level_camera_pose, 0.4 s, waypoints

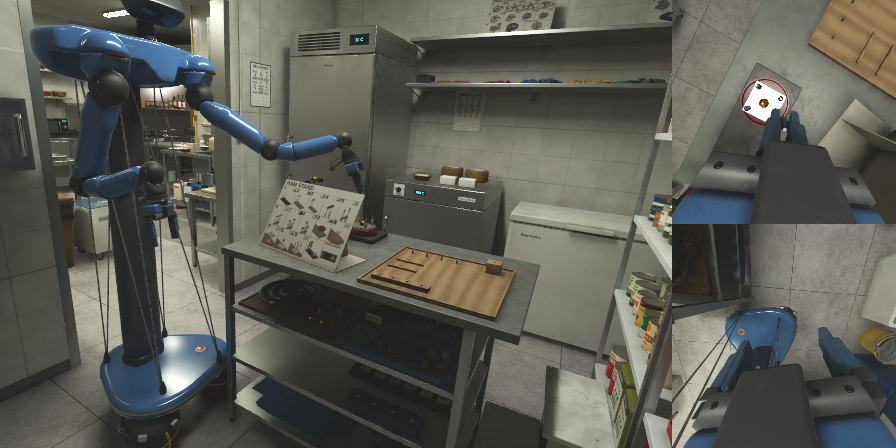R -558 420 1241, 14 99 -5, -28 -1 -96, 94. L 125 290 1668, 40 91 -9, -22 0 -98, 14. Base. Camera 1383, 1 26 96, 100 -5 0
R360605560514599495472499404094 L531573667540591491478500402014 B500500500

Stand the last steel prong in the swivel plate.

L528598674541591496489500401000
